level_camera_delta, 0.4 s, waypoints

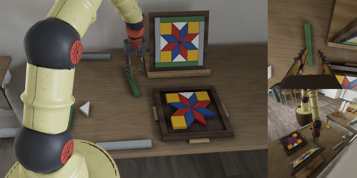R 7 801 941, 0 100 0, 97 0 25, 39. Base. Camera 870, 0 70 72, 100 0 0

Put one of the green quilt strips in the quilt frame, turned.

R482502507500499501500 B500500500
